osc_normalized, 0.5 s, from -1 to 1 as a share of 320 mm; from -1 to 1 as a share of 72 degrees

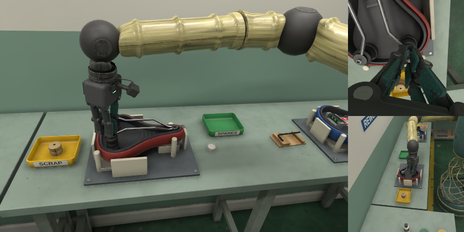R 617 388 123, 3 6 -100, -80 60 2, 9. Camera 87 383 511, 78 -27 -56, -30 -95 5

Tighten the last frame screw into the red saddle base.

[0.015, -0.036, -0.001, -0.009, 0.013, -0.763, 1.00]
